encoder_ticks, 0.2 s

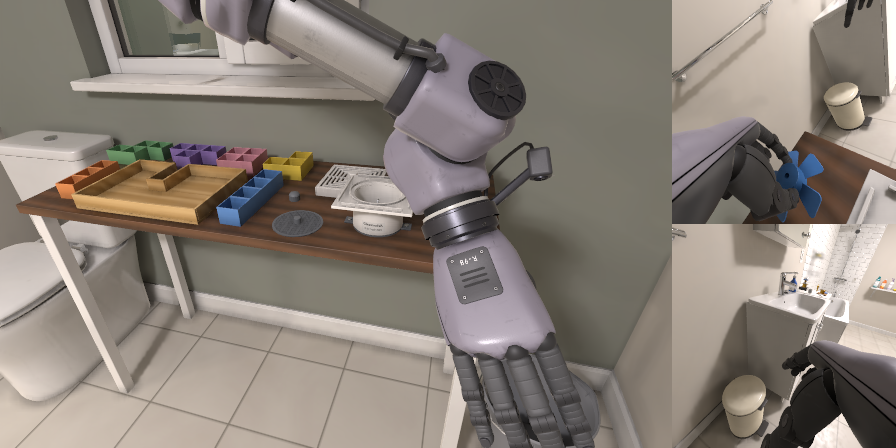R joints 38 -17 21 113 48 -52, 606 -69 133, 41 15 -90, 35 -94 0, 96, tips 15 -12 123, 26 105 124, 5 106 125, -16 106 122, -40 102 103. L joints 0 12 75 29 -41 -27, 451 341 101, 0 1 -100, -97 25 0, 16, tips 13 -24 124, 22 -66 126, 5 -45 63, -12 -42 56, -27 -39 52. Torso joints 774. Base. Camera 553 -344 427, -40 76 -51, 90 44 -3
2485,1854,2292,3334,2598,1454,96,15,-12,123,26,105,124,5,106,125,-16,106,122,-40,102,103,2051,2189,2896,2376,1585,1740,16,13,-24,124,22,-66,126,5,-45,63,-12,-42,56,-27,-39,52,774,0,0,2048

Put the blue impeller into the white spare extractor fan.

2475,1854,2310,3338,2600,1444,96,15,-12,123,26,105,124,5,106,125,-16,106,122,-40,102,103,1937,2207,3066,2332,1545,1838,1,18,-45,118,20,-45,118,5,-44,63,-11,-41,57,-27,-40,51,774,0,0,2048
